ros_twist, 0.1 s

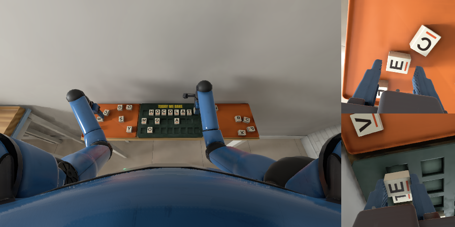R 525 -170 67, 0 0 -100, -100 0 0, 37. L 480 472 54, 0 0 -100, 10 -100 0, 50. Base. Head 0 62. Camera 95 0 821, 47 0 -88, 0 -100 0

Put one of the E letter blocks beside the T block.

right_twist: {linear: {x: 0.003, y: 0.003, z: -0.085}, angular: {x: 0.00, y: 0.00, z: 0.00}}
right_gripper: {position: 0.027}
left_twist: {linear: {x: 0.004, y: -0.006, z: -0.055}, angular: {x: 0.00, y: 0.00, z: 0.00}}
left_gripper: {position: 0.050}
cmd_vel: {linear: {x: 0.000, y: 0.000}, angular: {z: 0.00}}
head: {pan: 0.00, tilt: 0.00}
